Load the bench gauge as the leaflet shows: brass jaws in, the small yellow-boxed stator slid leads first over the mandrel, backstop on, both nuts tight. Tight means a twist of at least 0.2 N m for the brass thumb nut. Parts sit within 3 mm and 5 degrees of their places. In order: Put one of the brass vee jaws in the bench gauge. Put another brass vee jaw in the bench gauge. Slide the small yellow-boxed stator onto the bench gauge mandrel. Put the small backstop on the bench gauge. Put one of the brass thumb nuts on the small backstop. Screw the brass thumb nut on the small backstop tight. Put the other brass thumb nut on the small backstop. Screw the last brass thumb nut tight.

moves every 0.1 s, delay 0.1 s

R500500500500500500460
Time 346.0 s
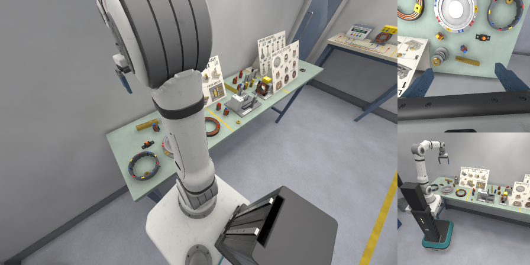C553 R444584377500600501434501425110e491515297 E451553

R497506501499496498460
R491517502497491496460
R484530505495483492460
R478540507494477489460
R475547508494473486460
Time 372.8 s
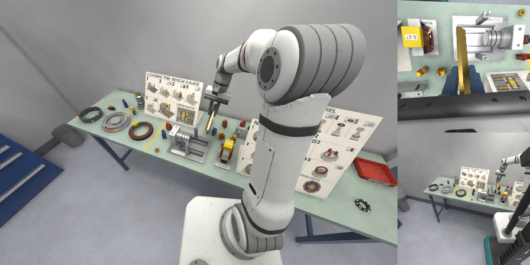C550 R520614376481597485406486530018e538522298 E504549

R485510484492529503500
R483512482490535504500
R480513480489539506500
R480513481489541507500
R479512482490541508500
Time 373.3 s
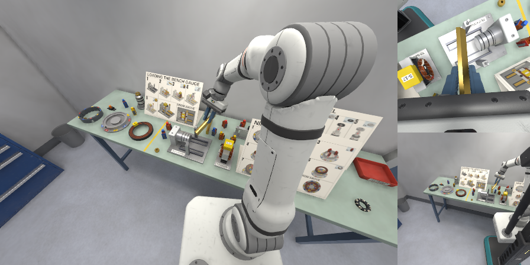C550 R512620369467593485432488573018e538521295 E504549

R480511483491539509500
R480510485492538511500
R481510486494537512500
R484511488495534511500
R487513489497530510500
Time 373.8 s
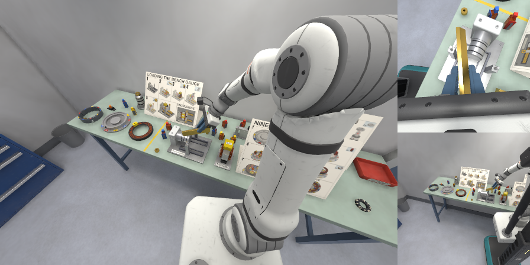C550 R502626361447585502496494600018e539518287 E504549

R491515492498525508500
R495517493498520505500
R499517495499512503500
R500515498500505501500
R500509499
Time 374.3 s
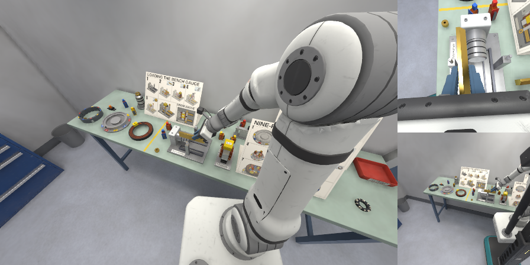C549 R497635357443579522536500593018e538518284 E504549

hold
R500498499500500501500
hold
hold
R500506499501500500500
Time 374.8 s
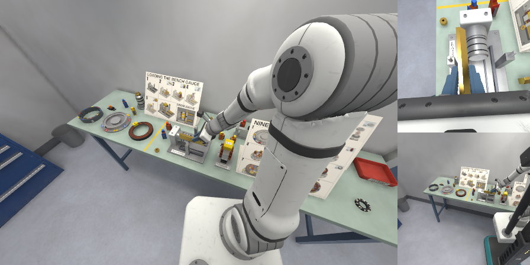C550 R497638357443579522537500593018e538518286 E504549

R498515498501500499500
R497525498500501498500
R497529498499501498500
R498529499499500497500
R499524501
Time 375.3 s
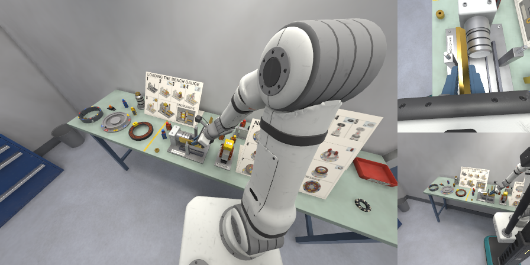C550 R496647357445581523537499593018e536521294 E504549

R500517502500500498500
R501512501
R500505500
hold
hold
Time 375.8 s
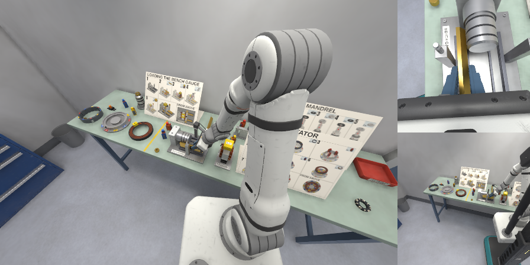C550 R496657357448583522537499593018e533524303 E504549

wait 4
R500497500
hold
hold
hold
R501500499
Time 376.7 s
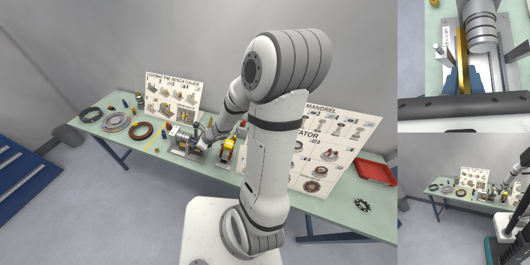C550 R496656357448583522537499593018e533524303 E504549

R501503499500500500500
R500506499
R499507499
R500507499
R500506499
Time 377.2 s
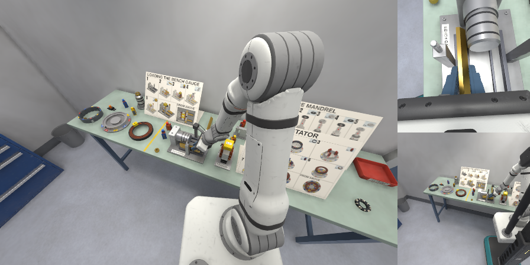C550 R495659357449583522537499593018e533526305 E504549

R499504500500500501500
R498504500
R499503500501500503500
R500502500502500505500
R500501500502500506500
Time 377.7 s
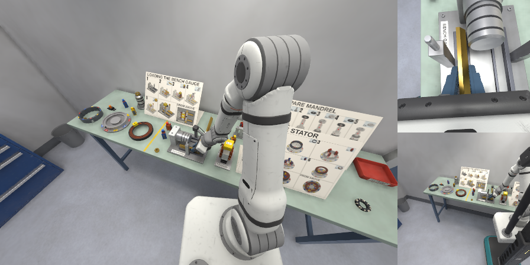C550 R495662357448582522537499593018e532528309 E504549

R500501501
R500499501501500502500
hold
hold
R499500501501500501524
